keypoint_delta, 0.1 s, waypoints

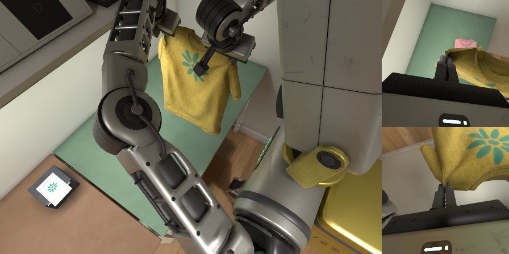R 110 361 437, 32 81 48, -84 0 55, 4. L -84 362 564, 9 79 61, 89 21 -41, 4. Base. Camera 1595, -2 86 51, 100 2 0

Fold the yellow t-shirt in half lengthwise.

R500502505500496508508496504 L501505505498493508506495504 B500500500
